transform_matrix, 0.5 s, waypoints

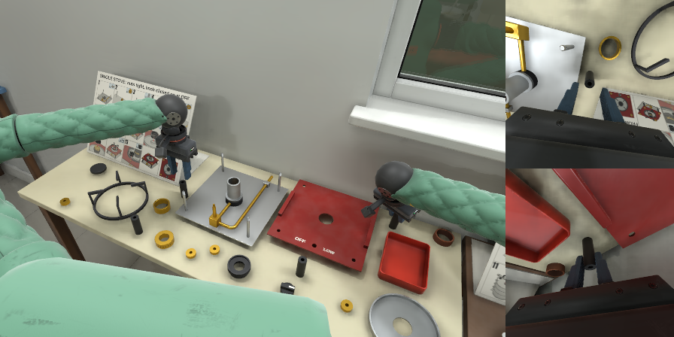R 826 16 53, 46 -12 -88, 25 97 0, 21. L 509 576 102, 0 0 -100, -22 98 0, 41. Base. Camera 68 -67 731, 60 49 -63, 64 -76 2
right matrix: -0.851 0.249 0.462 0.826 0.220 0.968 -0.118 0.016 -0.477 0.001 -0.879 0.053; gripper: 0.021
left matrix: -0.975 -0.222 0.003 0.509 -0.222 0.975 -0.003 0.576 -0.002 -0.004 -1.000 0.102; gripper: 0.041
base: 0.000 0.000 0.000

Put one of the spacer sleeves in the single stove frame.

right matrix: -0.851 0.244 0.465 0.823 0.217 0.970 -0.112 0.025 -0.478 0.005 -0.878 0.072; gripper: 0.017
left matrix: -0.975 -0.222 0.004 0.509 -0.222 0.975 -0.003 0.576 -0.003 -0.004 -1.000 0.101
